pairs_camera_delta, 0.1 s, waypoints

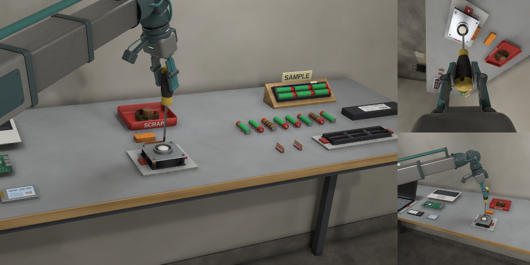R -78 -125 1399, 13 77 62, -76 -32 56, 33. Camera 1501, 7 -91 -42

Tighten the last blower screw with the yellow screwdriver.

position x=-5 y=+10 z=-23 rotation rx=+4.9 ry=-57.3 rz=-26.7 grip=-33
